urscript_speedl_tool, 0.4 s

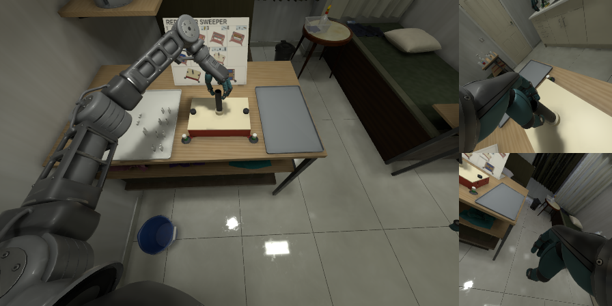R 499 366 -10, 0 100 0, 20 0 98, 36, tips 15 21 124, 24 72 126, 6 72 125, -10 41 66. L -46 436 516, 0 100 0, -95 0 32, 33, tips 15 -22 124, 24 -70 125, 6 -71 126, -10 -40 65. Base. Head 29 61. Camera 1443, 0 88 48, 100 0 0

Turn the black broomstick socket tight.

speedl(in_tool([0.000, 0.000, 0.000, 0.00, 0.00, 0.00]), a=5) # right
rq_move(159) # right
set_thumb([0.000, 0.000, 0.000]) # right
set_index([0.000, 0.000, 0.000]) # right
set_middle([0.000, 0.000, 0.000]) # right
set_ring([0.000, 0.000, 0.000]) # right
speedl(in_tool([0.002, -0.002, 0.001, -0.01, 0.01, -1.76]), a=5) # left
rq_move(167) # left
set_thumb([0.000, 0.000, 0.000]) # left
set_index([0.000, 0.000, 0.000]) # left
set_middle([0.000, 0.000, 0.000]) # left
set_ring([0.000, 0.000, 0.000]) # left
set_base([0.000, 0.000, 0.000])
set_head([0.00, 0.00])
